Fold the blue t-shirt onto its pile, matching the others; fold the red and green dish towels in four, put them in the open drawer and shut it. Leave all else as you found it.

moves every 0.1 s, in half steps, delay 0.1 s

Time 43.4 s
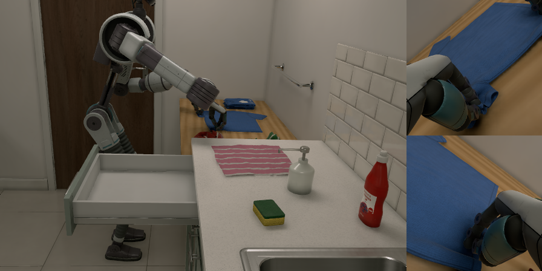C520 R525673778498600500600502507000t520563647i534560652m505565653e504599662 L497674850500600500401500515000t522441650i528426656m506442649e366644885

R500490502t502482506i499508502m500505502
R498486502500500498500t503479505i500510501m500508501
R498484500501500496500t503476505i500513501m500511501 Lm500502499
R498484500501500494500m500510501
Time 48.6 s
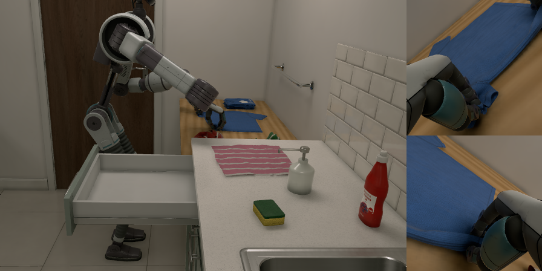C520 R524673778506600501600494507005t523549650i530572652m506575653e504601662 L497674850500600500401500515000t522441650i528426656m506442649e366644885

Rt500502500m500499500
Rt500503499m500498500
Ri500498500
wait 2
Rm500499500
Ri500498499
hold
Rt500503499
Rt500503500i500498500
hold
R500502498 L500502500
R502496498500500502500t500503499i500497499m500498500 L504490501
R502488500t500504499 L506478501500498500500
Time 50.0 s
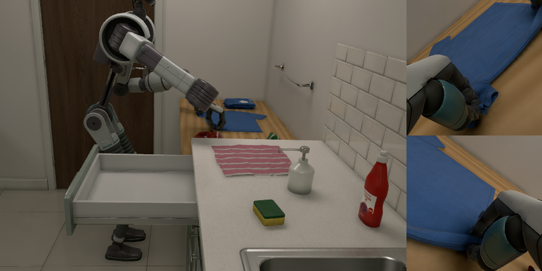C520 R524673778506600501600494507001t523551651i530571653m506573653e504601662 L497674850500600500401500515000t522441650i528426656m506442649e366644885

R504480501499500504500i500496499e508484501 L508468501
R504480501e510482502 L508466499500498500500
R506482501499500504500m500499500 L512468500500496502500
R506486501501500506500t500504499 L514472501499496504500
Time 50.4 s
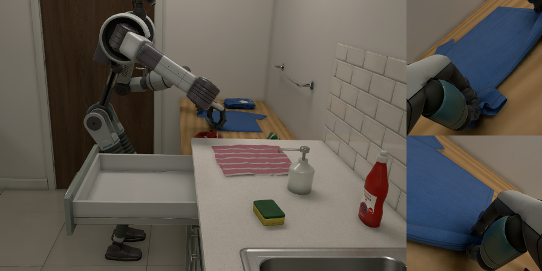C520 R524670778504600500600496507000t523551651i530571653m506571653e505598661 L499668850500600500401500514000t522441650i528426656m506442649e369644887

R510486502501500506500i500496499m500499500 L518470501501496504500
R510488500499500506500t500505499 L518472501501496504500
R508488499499500508500i500495499m500498500 L518472501501494504500e544508502
R508488501 L518472501501496504500e546508502
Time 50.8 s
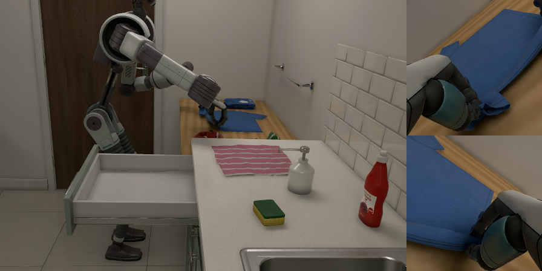C520 R526667778500600500600500507000t523551651i530571654m506571653e506596661 L502662850497600500401497511000t522441650i528426656m506442649e377645889

R510488502501500506500t500506498 L522474500499496506500
R510492500i499494498m500498499 L526478501499496506500i500532486
R512490500499500504500 L528476501501496504500
R510492500499502506500 L526478501501494504500
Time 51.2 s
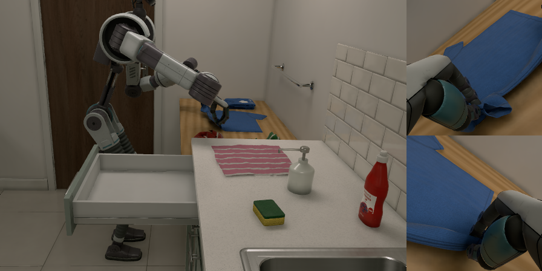C520 R528664778495600500600505507000t523551652i530571654m506569653e507594661 L507656850493600500401493508000t523441650i529426656m506442649e388646890

R510490500m500499500 L526478501499494504500
R512490500501500504500 L526478501499496506500
R510490502501498506500 L526478501501496506500
R512490500499500506500 L528478501501496504500
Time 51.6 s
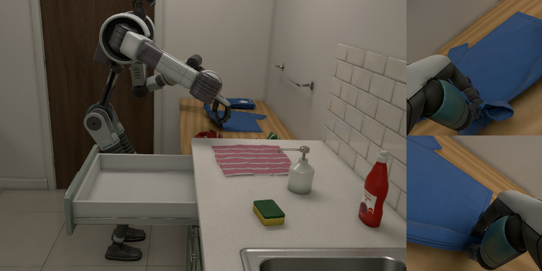C520 R530662778492600500599508507000t522551652i529571654m506569653e507593661 L512652850490599500401490504000t524441650i532426656m507443649e399647891

R512492500499500504500 L532482502499496504500
R512492500499500504500e506486501 L534486502499496504500
R512494500501500506500 L536486503501494504500
R514494501501500506500 L536486503501494504500
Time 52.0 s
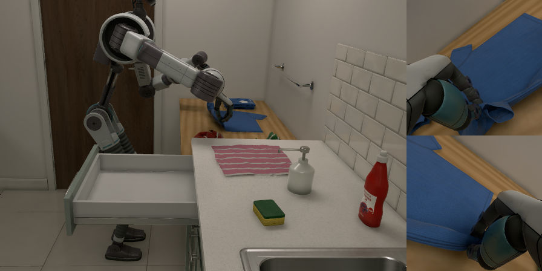C520 R532660778488599499599512507000t522551652i529571654m506569653e508590661 L519648851486599500401486501000t524441650i532426656m507443649e410646891

R512496500499500506500 L536488501499496504500
R514494501499500506500 L536488501499496504500
R512494502501500506500 L534488502499496504500
R512494500501500506500 L536488503501496504500
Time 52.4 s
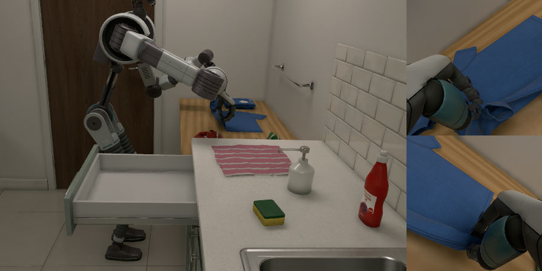C520 R535659778484599499598516507000t522551652i529571654m506569653e509589662 L526645851483599499402483497000t524441650i532426656m507443649e421645890

R512498500499500504500 L536498503501494504500
R514502501499500504500 L536506503499494504500
R512504500499500504500 L534512502499494504500
R512502500499500504500 L536514503499494504500
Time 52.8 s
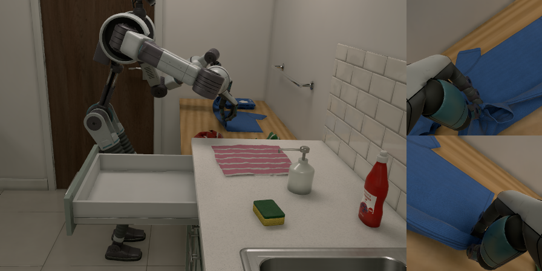C520 R537659779480598499598520507000t522551652i529571654m506569653e510588662 L534645852480598499402480493000t524441650i532426656m507443649e430644888

R512504500501500506500 L536514501499494504500
R512504500 L534512502499494504500
R512504500499500504500 L534512502501494504500
R512502500499500504500 L534514502501494504500
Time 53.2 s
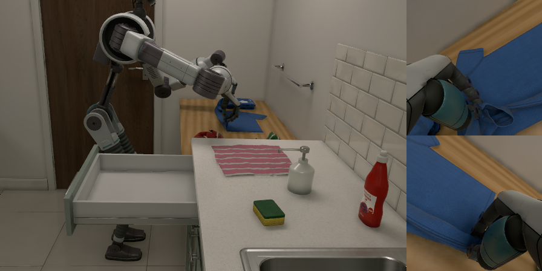C520 R540659779476597499597524507000t522551652i529571654m506569653e510588663 L541647852476597497404476489000t524441650i532426656m507443649e437644886

R510504502499500504500e505494505 L530518501500494502500
R504508501499500504500e503496505 L522524500500496502500
R502510500499500504500e501500504 L518526501500496502500
R502508500 L520524502500496502500
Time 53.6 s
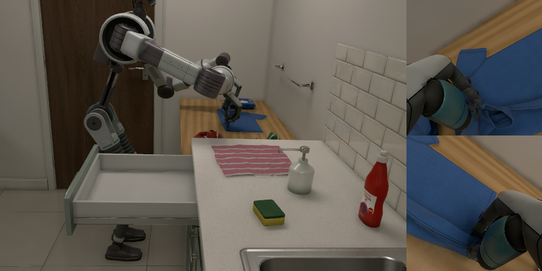C520 R541661779473596498596527507000t522551652i529571654m506569653e511587664 L547651852473596496405473485000t524441650i532426656m507443649e442643883

R502508500501500504500 L520526502500494502500
R502510498 L520528502499494504500
R502510498499502504500 L518528499499496504500
R502510500 L518526499500496502500
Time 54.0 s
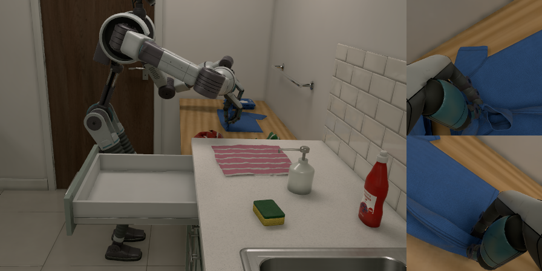C520 R542662779471596498595529507000t522551652i529571654m506569653e511588664 L552657853471596494406470482000t524441650i532426656m507443649e444644881

R498512502499500504500 L514530503500496502500
R494516499 L510532502499498504500
R492518499501500504500 L508536501499498504500
R492516499501500504500 L508532499499498504500
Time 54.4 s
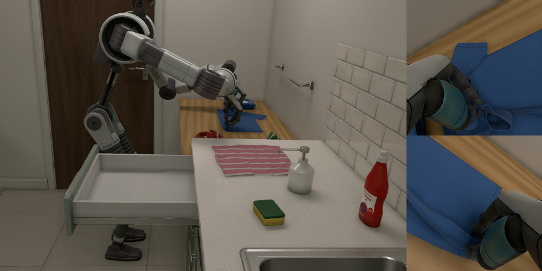C520 R541665779468595498595532506000t522551652i529571654m506569653e510589665 L554663853468595493408468480000t524441650i532426656m507443649e445644879

R494510499499500504500 L504520499500498502500
L502506500
hold
hold
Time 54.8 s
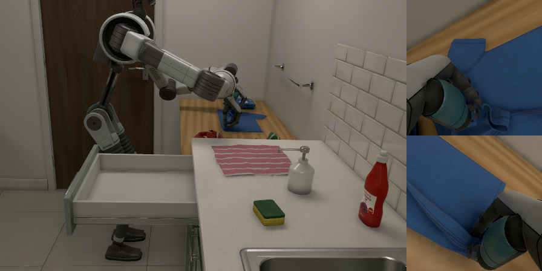C520 R540667779466594498594534506000t522551652i529571654m506569653e510591665 L556668853467594492408466479000t524441650i532426656m507443649e446645878

R496502499 L494502499t502476488i496529488m500501500
R492506499 L492504499t501482492i496525490m500499501
R490506500 L490506500t500487495i496522492m500498502
R490506500 L488506500t501489496i496520493m500497502
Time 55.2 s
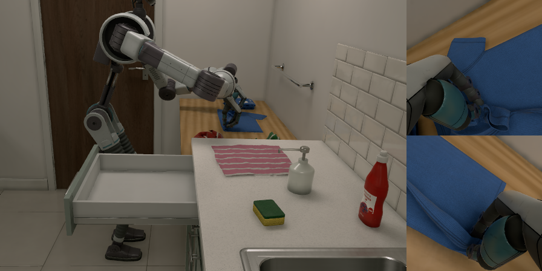C520 R539668779466594498594534506000t522551652i529571654m506569653e510591665 L555668853467594492408466479000t523440650i533427656m506442650e445645878

R490506500 L488506500t502492497i499519493
R490506498 L490506498t501493497i498518493
R496502499t500504499i500495499 L498502500t501498499i498515495m500495502
R502498500t499497501i500499500m500503501 L502500500t500505501i498510496m499493503
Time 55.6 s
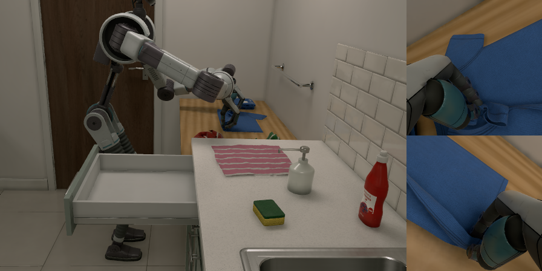C520 R537669779466594498594534506000t522551652i529571654m506569653e509592665 L552669853467594492408466479000t522440650i531426657m506442651e442646878

R506496501t499492501i501502500m500505501 L506498501t500514503i499503498m499488504
R508498501t499493501i501502500m500504501 L506498501t500512503i499506498m499490504
R508498501t500491501i500506501m500505501 L506496501t499517504i499503498m500488504
R506498499t500497501i500503501m500502501 L506496501t499508501i499501499m500496501
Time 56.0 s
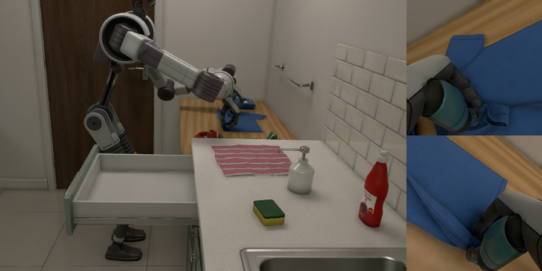C520 R538669779466594498594534506007t521545653i530572654m506572654e509592665 L553669853467594492408466479000t522450652i530429655m506433653e443646878

R506498499t500495500i500505500m500504500e504492501 L506498501t500506500i500495500m500494500
R506498499t500499500i500501500m500501500 L506498501t501500500i500498501m500498500
R506498501t500496500i500504500m500504500 L506498501t500502500i500495500m500496500
R506498501t500499500i500501500m500501500 L506498501t500501500m500498500
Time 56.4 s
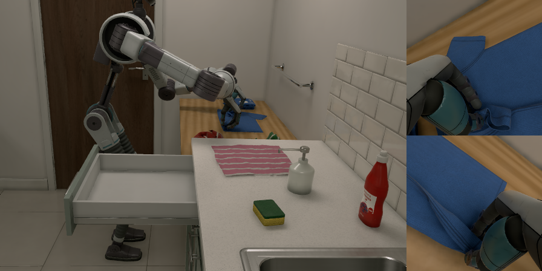C520 R539668779466594498594534506016t521540653i530576654m506576654e510591665 L554668853467594492408466479011t521458653i530428655m506427654e444646878

R506498501t500496500i500504500m500504500 L506498501t500505500i500494500m500495500
R506496501t500499500i500501500m500501500 L506498503t500501500i500499500m500499500
R506498499t500496500i500504500m500504500 L506498503t500504500i500497500m500496500
R506498499t500499500i500501500m500501500 L506498501t500501500i500499500m500498500
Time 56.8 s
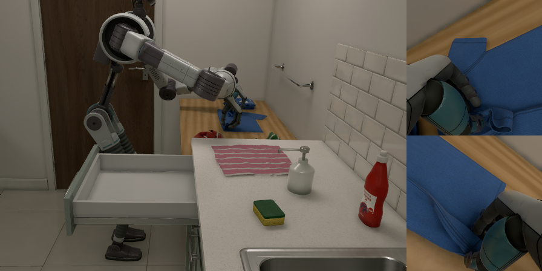C520 R541668779466594498594534506022t521537653i530580655m506579655e510590666 L556668854467594492408466479018t521461653i530423654m506423654e445645878

R506498501t500496500i500504500m500504500 L506496501t500505500i500495500m500495500
R506498501t500493500i500506500m500507500 L506498501t500507500i500493500m500493500
Rt500492500i500507500m500507500 L504498501t500510500i500490500m500491500
Lt500507500
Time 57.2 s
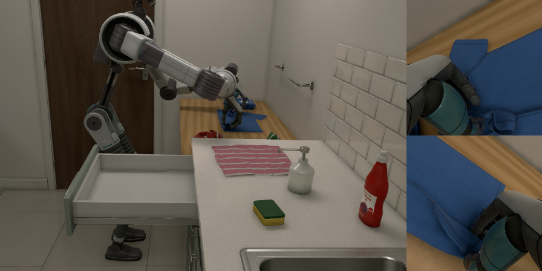C520 R542667779466594498594534506030t521533653i530583655m506583655e511590666 L557668854467594492408466479026t521465653i530419654m506418654e447645878

hold
R500498500
hold
hold
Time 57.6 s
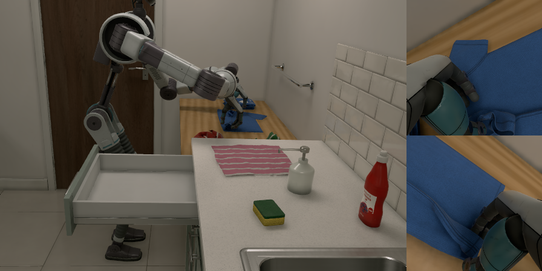C520 R542667779466594498594534506040t521528653i530588655m506588655e511590666 L557667854467594492408466479040t521472653i530412654m506412654e447645878

R498500500499500492500 L494500499501500492500
R494500499501500484500 L486500499503500486500
R490500498501500482500 L480500498505500483500
R492498499501500482500 L480498498506500481500
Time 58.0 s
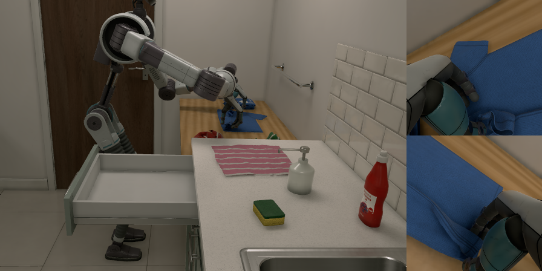C520 R542667779471596498595529506040t521528653i530588655m506588655e510590665 L556668854472596493407471478040t521472653i530411654m506412654e443646879

R494500499501500482500 L482498497504500480500
R494500499502500480500e495502493 L484500499503500482500
R494500499502498480500 L490504500503500482500
R496502499502498480500 L492508499504500480500
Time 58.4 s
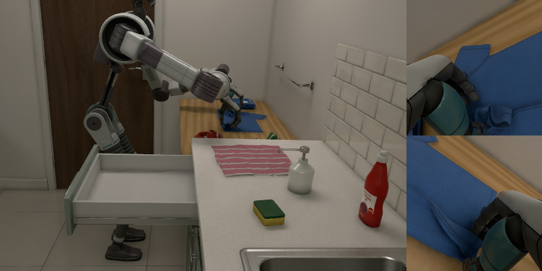C520 R541667779485599499599515506040t521528653i530588655m506588655e509592663 L553667853485599497404485478040t521472653i530411654m506412654e433649880

R496504499502500480500 L494510499506500481500
R496504499502500480500 L496510497506500481500
R498504498500500480500 L496508499504500480500
R498506498499500482500e496510499 L496510499504500480500
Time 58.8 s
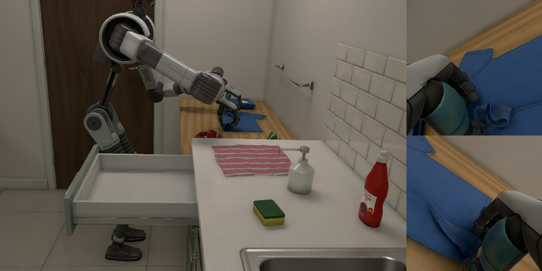C520 R541667779500600500600500507040t521527653i530588655m506588655e507594662 L552669853500600500403500478040t521472653i530411654m506412654e424651880

R504502499501500484500 L506506501503500484500
R514500501500500488500 L518502503502500488500
R518500501501500492500 L526498505501500492500
R520502502501500492500 L526500505503500492500
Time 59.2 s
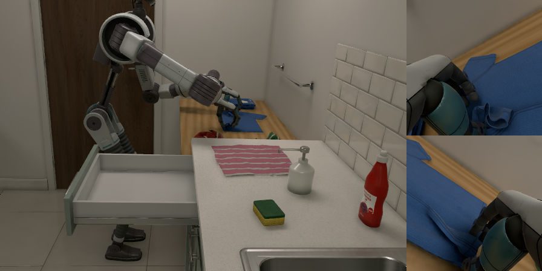C520 R542667778512599501599488507040t521527653i530588655m506588655e506595662 L554670854511599502403511478040t521472653i530411654m506412654e418653879

R520502500499500492500 L524500504503500492500
R518500499499500492500 L522498504501500492500
R516498501501500492500e504496503 L522496504502500490500
R518500501501500492500 L524498504502500490500
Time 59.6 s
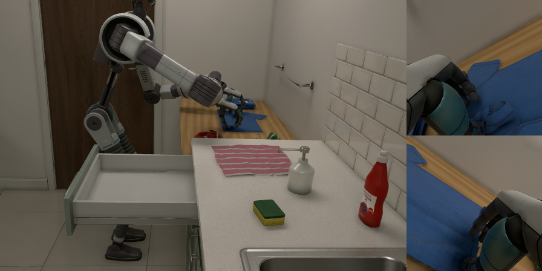C520 R547668778517599501598483507040t521527653i530588655m506588655e506596662 L559670855516599504404517478040t521472653i530411654m506412654e420653878

R520502502 L526500505
R522502500 L528500505
R524502500 L528500505
R524502502 L528502505
